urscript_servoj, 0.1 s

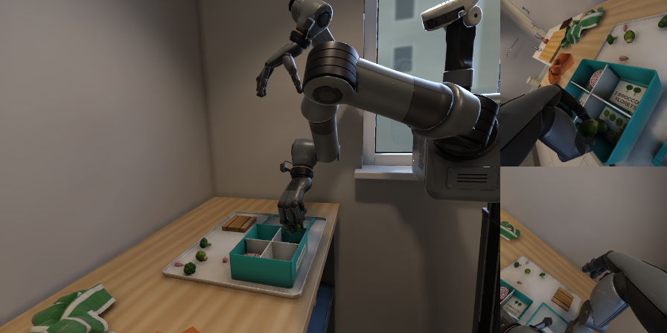R joints 115 42 -58 79 -99 102 -120, 503 51 477, 0 0 -100, 100 0 0, 96, tips 17 -13 122, 29 106 123, 6 107 125, -18 107 121. L joints 107 54 -111 128 91 -89 155, 446 145 97, -20 -2 -98, -35 -93 9, 10, tips 17 -28 123, 25 -63 124, 6 -45 63, -14 -43 57. Torso joints 670. Base. Camera 271 928 427, 35 -92 -19, -94 -35 -6
servoj([2.0056, 0.7386, -1.0165, 1.3781, -1.7206, 1.7835, -2.0911]) # right
rq_move(0) # right
set_thumb([0.017, -0.013, 0.122]) # right
set_index([0.029, 0.106, 0.123]) # right
set_middle([0.006, 0.107, 0.125]) # right
set_ring([-0.018, 0.107, 0.121]) # right
servoj([1.8644, 0.9418, -1.9330, 2.2320, 1.5874, -1.5607, 2.7041]) # left
rq_move(229) # left
set_thumb([0.017, -0.028, 0.123]) # left
set_index([0.025, -0.063, 0.124]) # left
set_middle([0.006, -0.045, 0.063]) # left
set_ring([-0.014, -0.043, 0.057]) # left
set_torso([0.670])
set_base([0.000, 0.000, 0.0000])

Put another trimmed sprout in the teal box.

servoj([1.8118, 0.9054, -1.9588, 2.2094, 1.5366, -1.5306, 2.7273]) # left
rq_move(255) # left
set_thumb([0.019, -0.037, 0.121]) # left
set_index([0.024, -0.056, 0.122]) # left
set_ring([-0.013, -0.042, 0.056]) # left
set_base([0.000, 0.000, -0.0004])
